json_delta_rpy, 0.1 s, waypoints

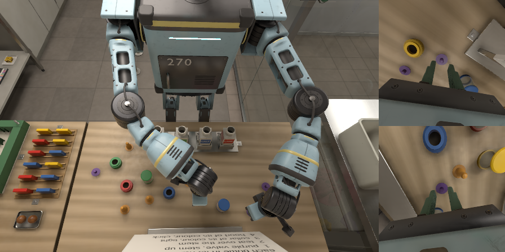R 534 16 55, 0 -1 -100, -100 0 0, 30. L 600 234 60, 0 1 -100, 33 -94 -1, 30. Base. Camera 678 -50 863, -48 5 -88, 2 100 4

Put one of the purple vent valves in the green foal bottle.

{"right": {"position": {"x": 0.6, "y": 2.9, "z": -10.5}, "rotation": {"roll": 0.1, "pitch": -0.2, "yaw": -0.1}}, "left": {"position": {"x": 0.3, "y": -0.5, "z": 1.0}}, "base": {"forward": 0.0, "left": 0.1, "turn_left": 0.0}}
